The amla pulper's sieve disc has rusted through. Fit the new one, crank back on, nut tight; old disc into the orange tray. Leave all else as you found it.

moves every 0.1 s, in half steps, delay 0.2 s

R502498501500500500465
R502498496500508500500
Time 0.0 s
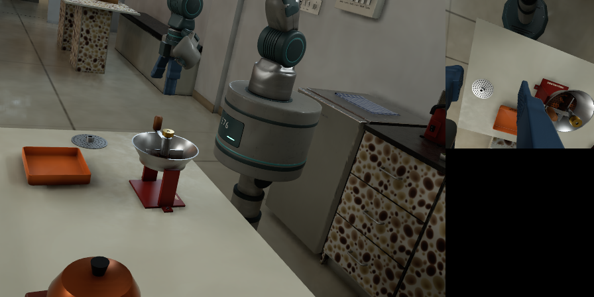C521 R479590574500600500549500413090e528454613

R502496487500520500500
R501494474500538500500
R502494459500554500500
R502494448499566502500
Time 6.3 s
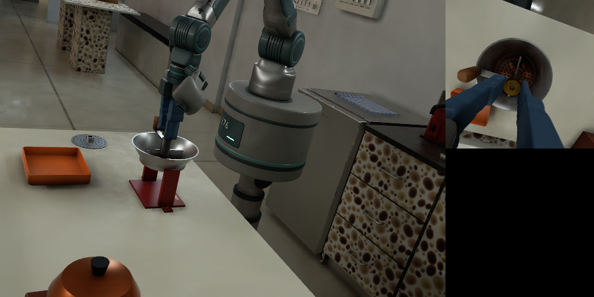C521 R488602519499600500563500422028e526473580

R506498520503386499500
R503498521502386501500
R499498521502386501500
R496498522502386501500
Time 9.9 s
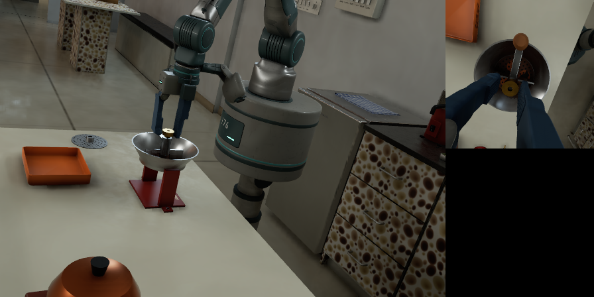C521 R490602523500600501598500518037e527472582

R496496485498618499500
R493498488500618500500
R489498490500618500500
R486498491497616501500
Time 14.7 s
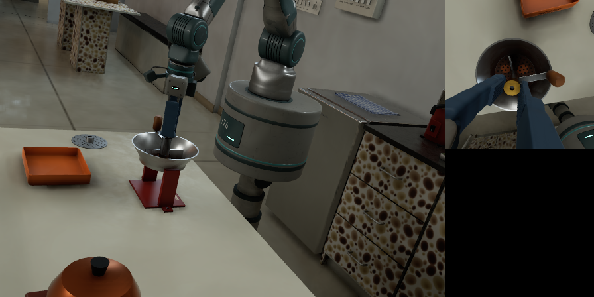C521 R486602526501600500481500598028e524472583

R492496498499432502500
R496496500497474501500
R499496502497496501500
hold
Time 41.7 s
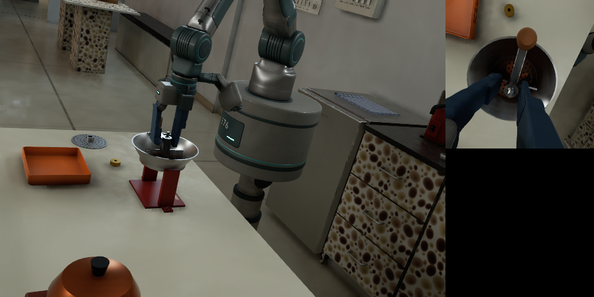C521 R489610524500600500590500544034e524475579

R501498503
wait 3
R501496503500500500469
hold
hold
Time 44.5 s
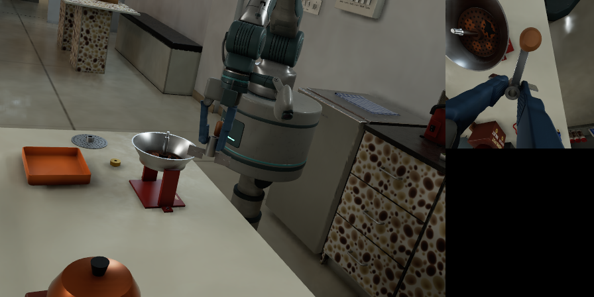C521 R519601499494598481597502478023e543471575

R523594480471498506500
R518598484475496506500
R513590491482496505500
R505574498489498504500
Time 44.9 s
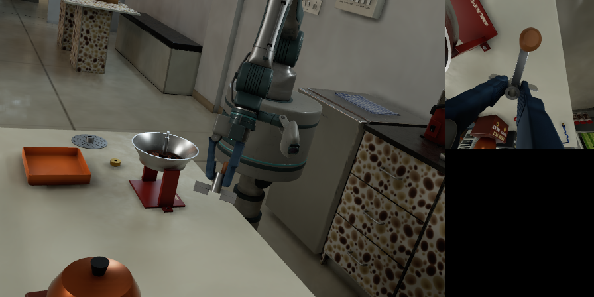C521 R525621492490592461597500475023e544482564

R501550503
R498530504
R498514504
hold
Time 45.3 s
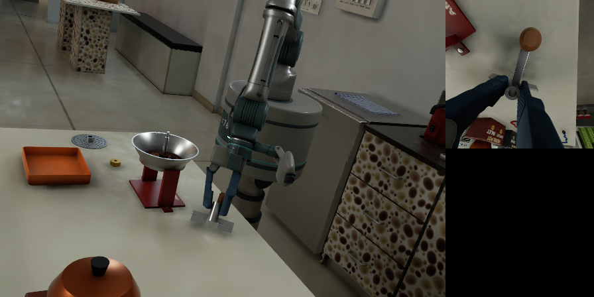C521 R527636491489589455597500476023e543492557

hold
R501498503
R501500503
R501504503
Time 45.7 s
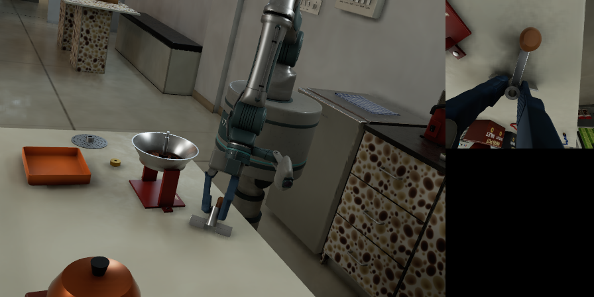C521 R527637491489589455597500477023e543492557

R501496503
hold
hold
hold
hold
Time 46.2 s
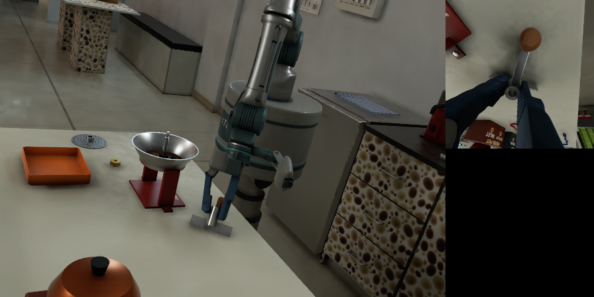C521 R527637491489589455597500477023e543492557

hold
hold
R499496502500500500515
hold
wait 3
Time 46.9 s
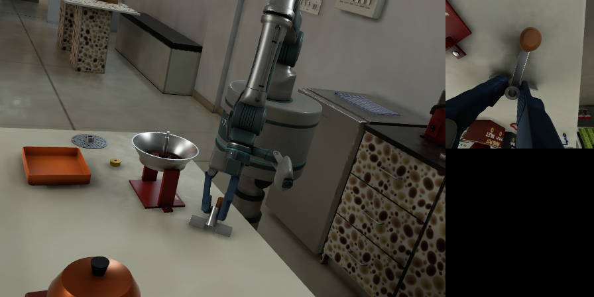C521 R526637491489589455597500477033e543492557

R501498503
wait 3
R505490504
R509480509
R510458520
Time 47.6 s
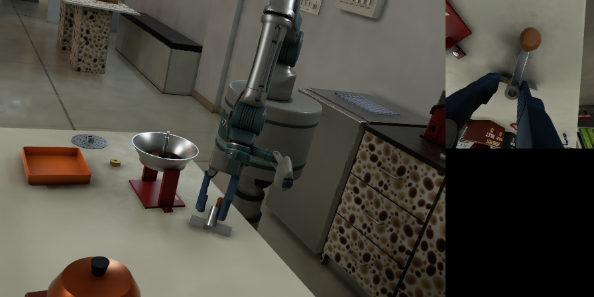C521 R527637491489589455597500477039e543492557

R506436534500500500504
R495408538
R485390537500504500500
R469384536503508499500
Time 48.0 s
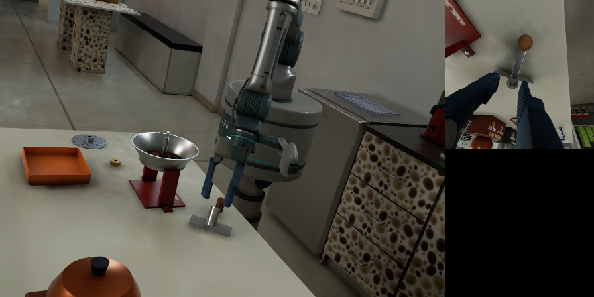C521 R528624497489589455597500477043e545481565

R457390539503510499500
R438404546503514499500
R424418557503518499500
R411438566503522499500
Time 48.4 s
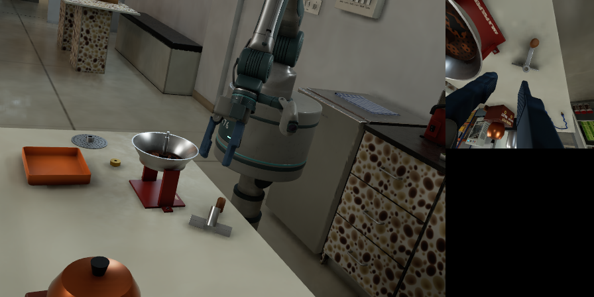C521 R517600506486589457595500468043e544465583

R404458572503524499500
R405482566502524501500
R414500556502522501500
R438514533502514501500
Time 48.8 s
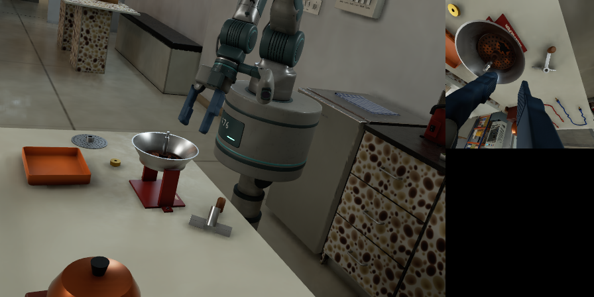C521 R501593519480590460589499454043e540458595

R461522512502508501500
R481516502
R492504503
hold
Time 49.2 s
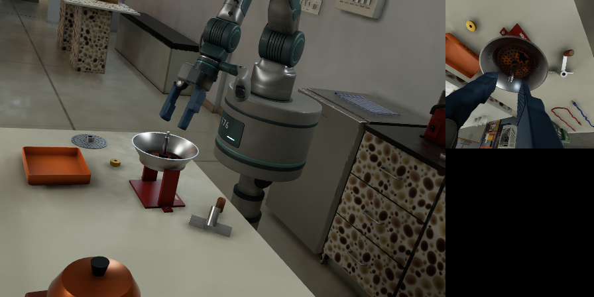C521 R492597522478590463586500448043e535461593

hold
R492516489500500500496
R483536479
R482556474
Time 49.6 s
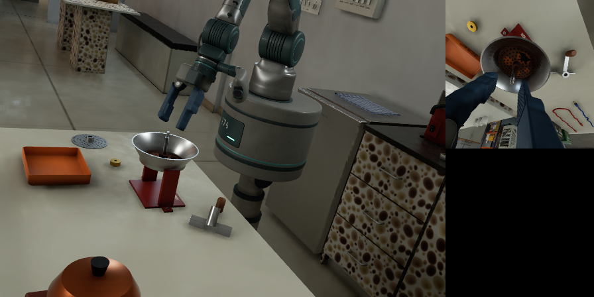C521 R491598522477590463586500448043e534462592

R483562479498500499496
R489562490
R493552501497502501497
R497536505
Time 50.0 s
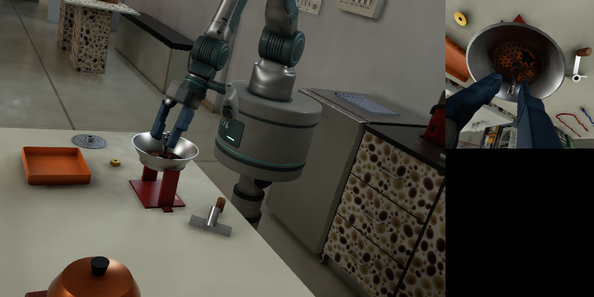C521 R487612516478590463585500448032e527471582

R499520506
R500510504
hold
hold
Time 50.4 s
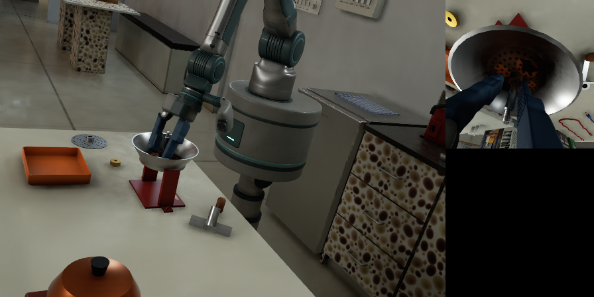C521 R487617517477590463585500448032e525474579

hold
hold
R499496502500500500469
hold
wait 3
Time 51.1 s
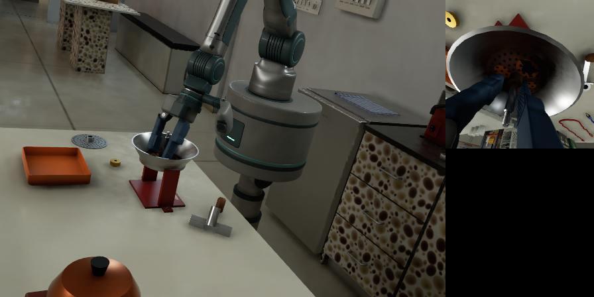C521 R487617517478590463585500447025e525475579

hold
R501486503
R501464503
R501438503
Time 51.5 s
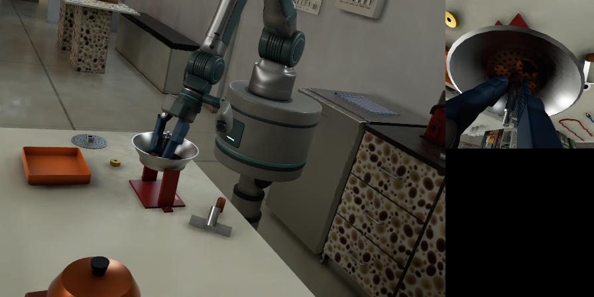C521 R487617517478590463585499447023e525474580

R500420504
R498410504
R496408503
R480422506500504500500
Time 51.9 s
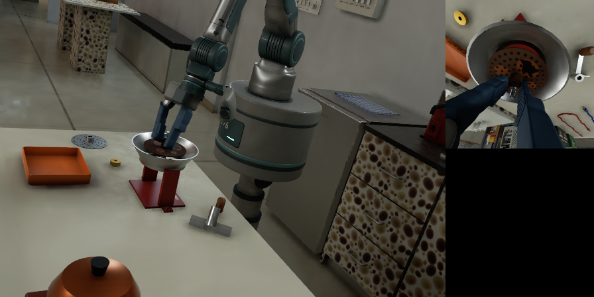C521 R487604517477590463585500447023e530465588

R458448509500508500500
R428478512500514500500
R397502517500520500500
R380520520499524502500
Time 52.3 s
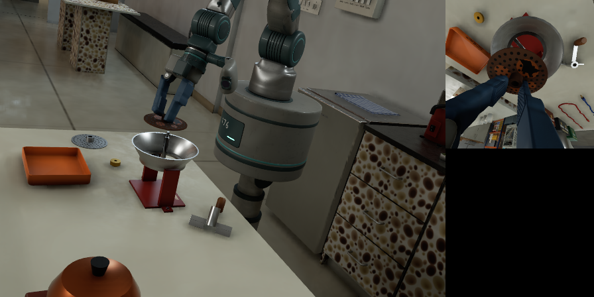C521 R480590518476590464583499444023e530462594

R374530522499526502500
R378538524499524502500
R381548523501522503500
R388562522501520503500
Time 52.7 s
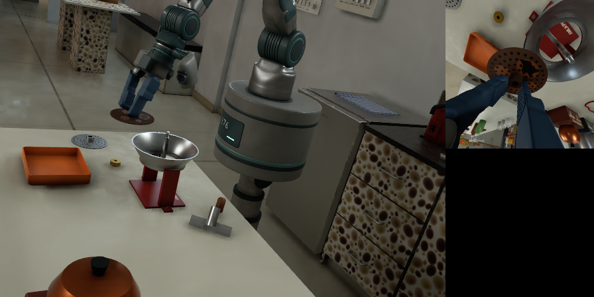C521 R452597523470590469571499429023e517470591

R396574519499518502500
R407582514498516504500
R418586505498512504500
R437578497499508502500
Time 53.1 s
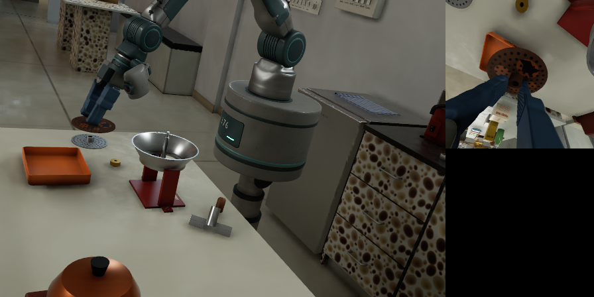C521 R432610526467590473562499421023e502485587

R457556493
R477530492499502502500
R494510495
hold
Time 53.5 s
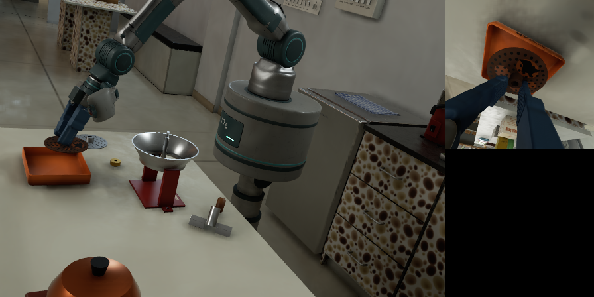C521 R419625525465590475558500418023e494498583

hold
hold
hold
hold
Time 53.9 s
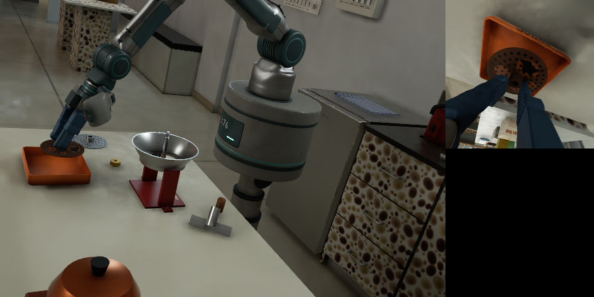C521 R419626525464590475557500418023e493499583

R502496501
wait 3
R495510497
R488526492
R486542491
R487546494
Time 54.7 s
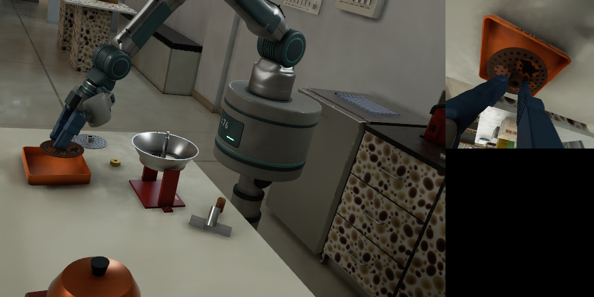C521 R418628524464590475557500418023e492502582

R492542498
R497532501
R502522501
R504514502
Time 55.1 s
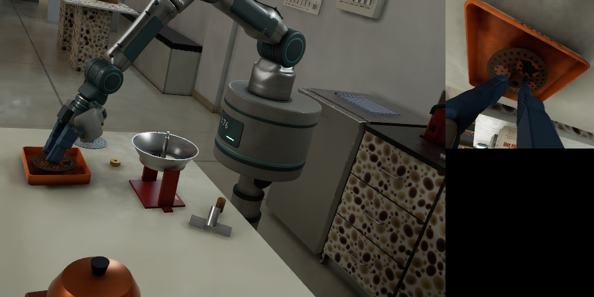C521 R416638522465590475557500418023e489510580

R503506504
hold
hold
hold
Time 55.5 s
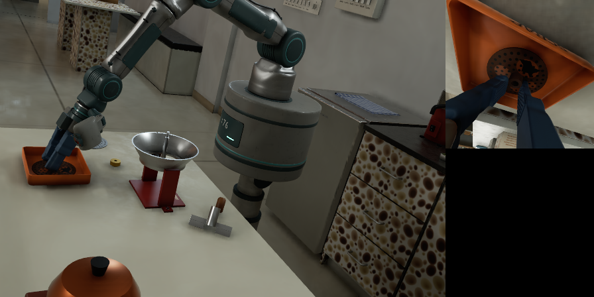C521 R416641522464590475557499418023e489512579

R501498503502500501513
hold
hold
hold
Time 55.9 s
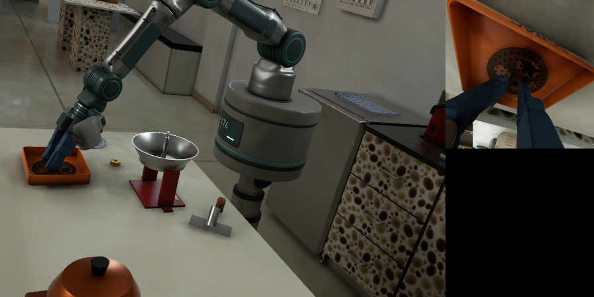C521 R416641522464590475557500418023e489512579

hold
hold
hold
hold
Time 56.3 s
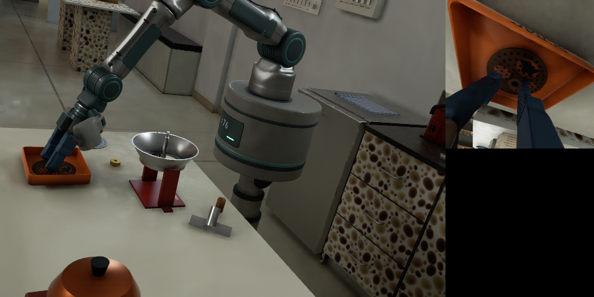C521 R416641522464590475557500418036e489512579

R504488500
R509476500
R513452506
R516436518497500501508
R516436532
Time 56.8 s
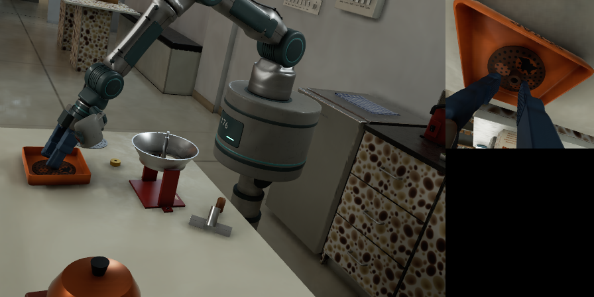C521 R417637523464590475557500418036e490508580

R516452550496502500500
R518462575492506503500
R521466601490508506500
R522472603494508508500
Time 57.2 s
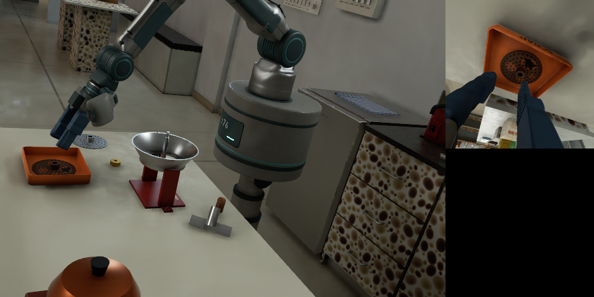C521 R420626533462588472556498417044e493494587

R519480595498508508500
R515490580500508509500
R511494570500508509500
R514500582498508508500
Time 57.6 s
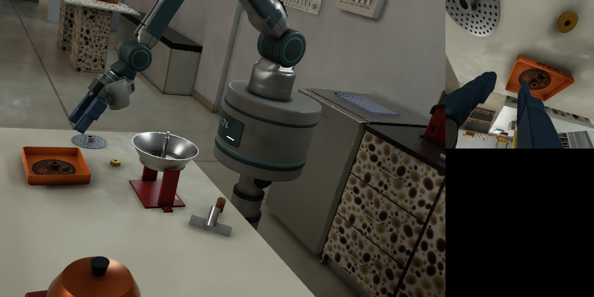C521 R425621552455585471551498414044e495484597

R520504602498512510500
R523514610498514510500
R517524603498514510500
R506534571497510505500
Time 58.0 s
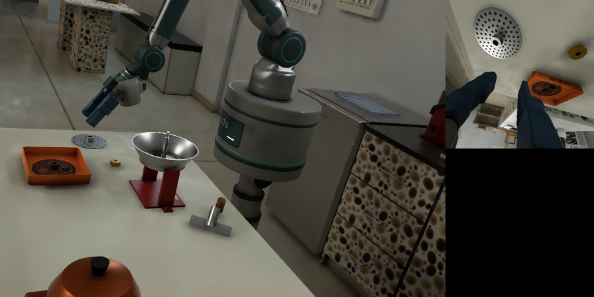C521 R429623572447581474545500410044e493482604

R496536536498506504500
R495524511
R498508504
R502498501
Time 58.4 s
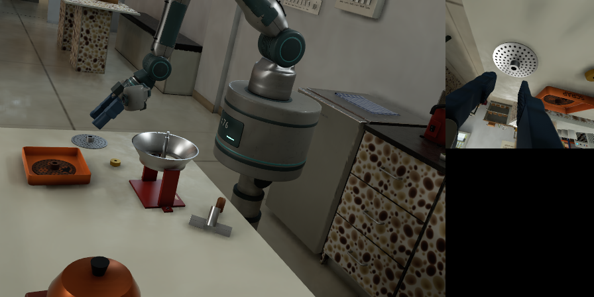C521 R429630582444579475540500408044e487487607

hold
hold
hold
R486512496500500500494
R473528492500500500490
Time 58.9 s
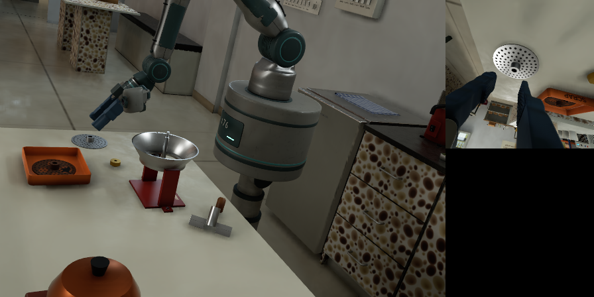C521 R429630582444579475540500408044e487487607

R472544493
R480546500500502500497
R492536503
R498520504
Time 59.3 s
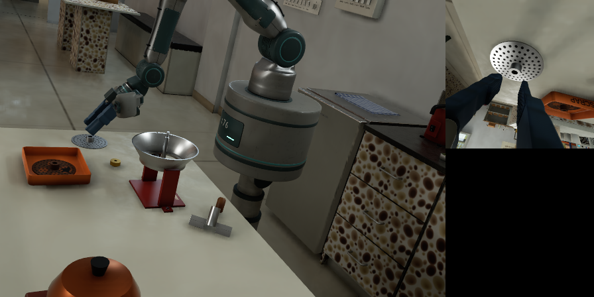C521 R424637580444579475540500408032e482495605

R503508504
hold
hold
R502498501500500500469
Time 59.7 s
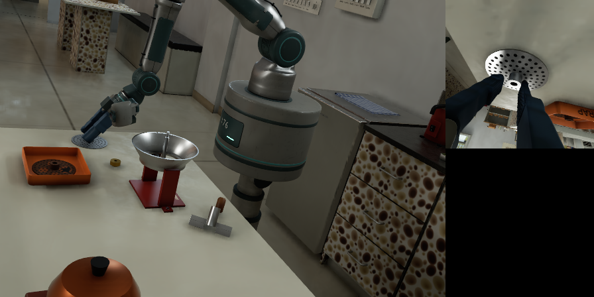C521 R423642581444579476539500408031e480498605

hold
hold
hold
hold
hold
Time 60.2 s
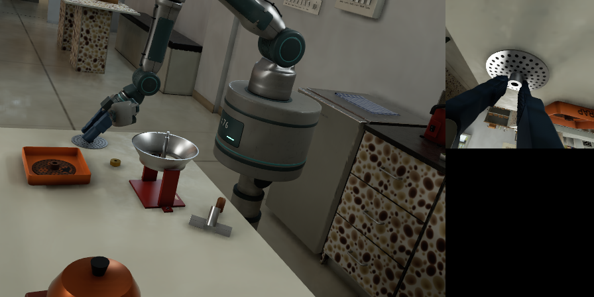C521 R423642581444579476539500408023e480498605

R502496501
R503478499
R504456495
R519430483500496500500
R539418465500490500500
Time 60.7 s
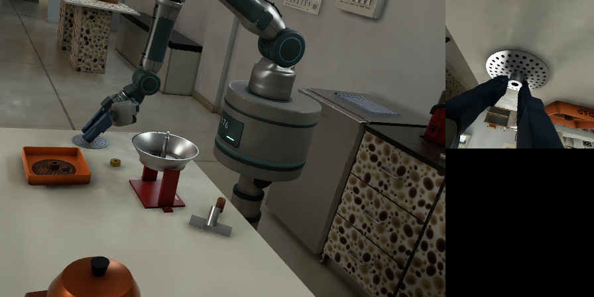C521 R423639581444579476539500408023e482494606

R558416443502484501500
R571422430500482500500
R577428421500480500500
R579430422500478500500
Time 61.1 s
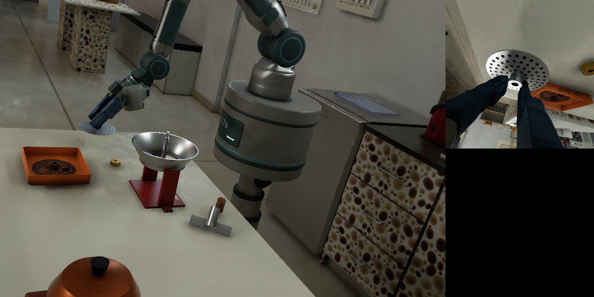C521 R432623572445579472547500412023e495480603

R582432421500476500500
R582434420498476499500
R583438418498476499500
R584440416498476499500
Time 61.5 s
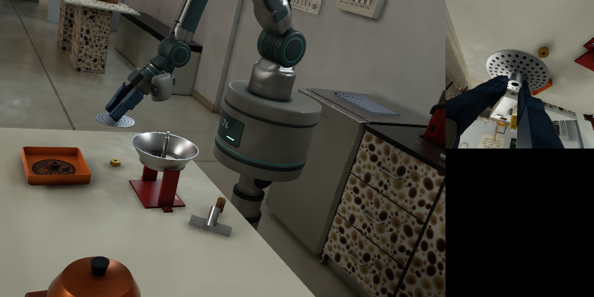C521 R448609555450579464560501420023e511468600

R587446415498474499500
R589450414498474499500
R589454414500474500500
R587456415500474500500
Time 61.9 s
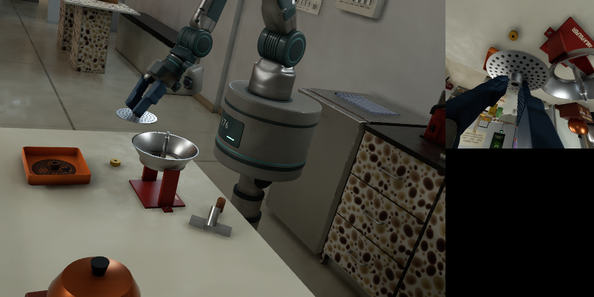C521 R468596535458579454574500433023e526461599

R577470426498476499500
R561486442498482499500
R537508464498488499500
R519522483
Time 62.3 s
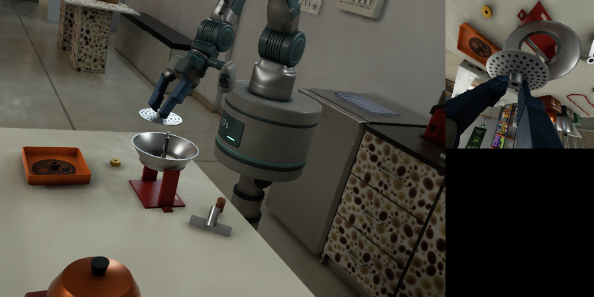C521 R483590521465579449583501444023e534459596

R510518494
hold
hold
hold
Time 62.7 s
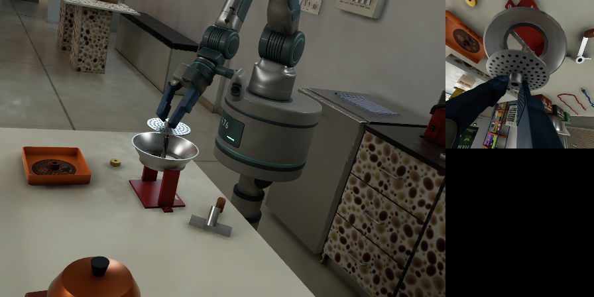C521 R486594516467579447585500448023e534461593

hold
hold
R498496504
hold
hold
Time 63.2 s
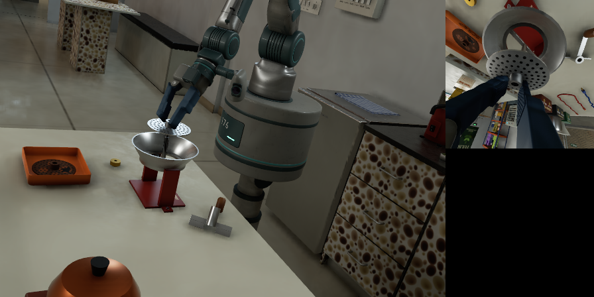C521 R486594517467579447585500448023e533461593

hold
R500506504
R500516504
R500522504
R501522503
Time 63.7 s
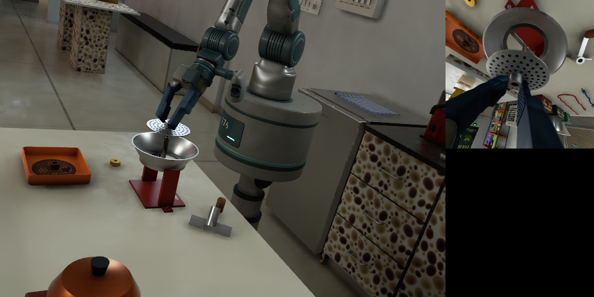C521 R486596517467579447585500448023e532463592

R503524504
R503526504
R501538503
R498554504
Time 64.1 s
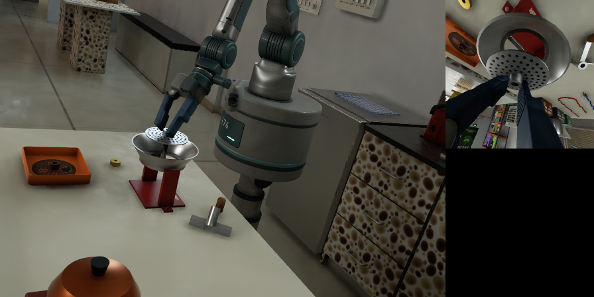C521 R486601517468579447585500448023e530466588

R498556504
R500548504
R500536504
R500522504
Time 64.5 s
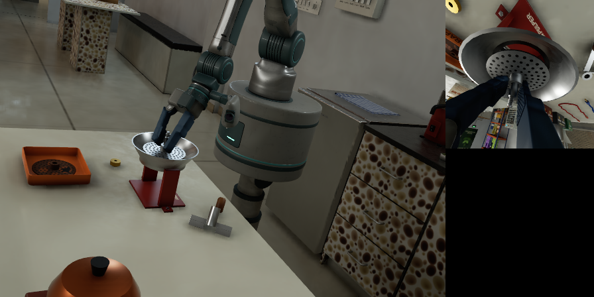C521 R486613517468579447585500448023e526473580

R500508504
hold
hold
hold
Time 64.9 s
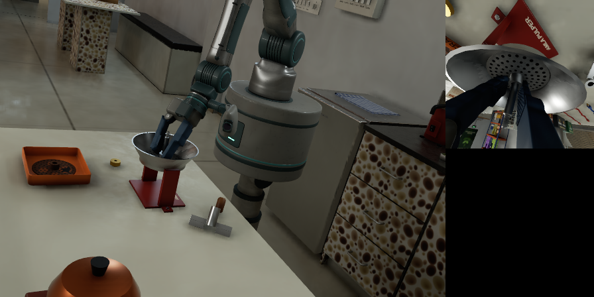C521 R486616517468578447585500448023e524476578

R500500504
R500502504
R501496503
R500496504
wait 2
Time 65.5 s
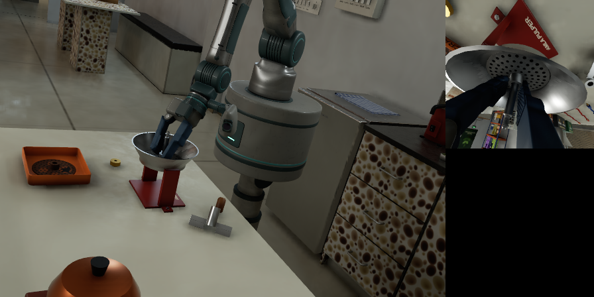C521 R486617517468579447585500448023e524476578

hold
hold
hold
R500496504500500500514
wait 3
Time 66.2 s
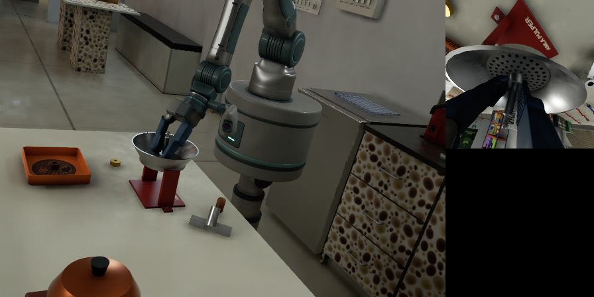C521 R486617517468578447585500448024e524476578

hold
hold
R503490504
R505478503502498501500
R505450503
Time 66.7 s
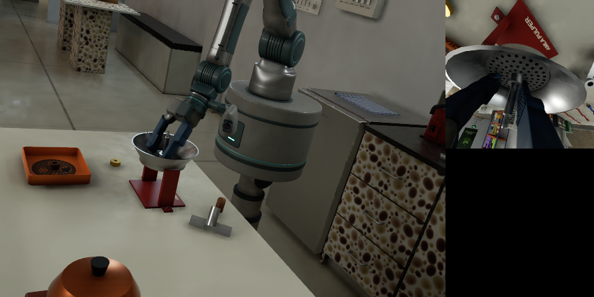C521 R486616517468578447585500448037e525476578

R506424505500500500500
R509404513
R516400518500498500506
R530422512501496498500
